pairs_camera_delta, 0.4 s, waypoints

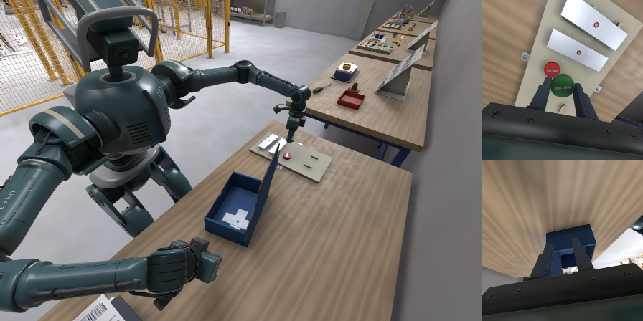R -85 244 567, 19 28 94, -92 -27 27, 34. L 227 -107 1008, -4 74 68, 39 -61 69, 38. Base. Camera 697, 5 -74 -67

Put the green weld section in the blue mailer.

R: position x=+0 y=+0 z=+0 | L: position x=-135 y=+57 z=-81 rotation rx=-0.1 ry=-0.3 rz=+0.3 grip=-10 | base forward=+0 left=+0 turn_left=+0.0
